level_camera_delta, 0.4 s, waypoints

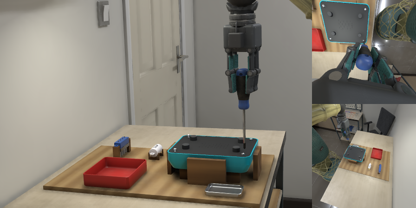R 206 217 1235, 1 100 -1, 85 -1 -53, 31. Base. Camera 1339, -1 20 98, 100 4 0

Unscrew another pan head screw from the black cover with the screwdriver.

R500496501501609499492 B500500500
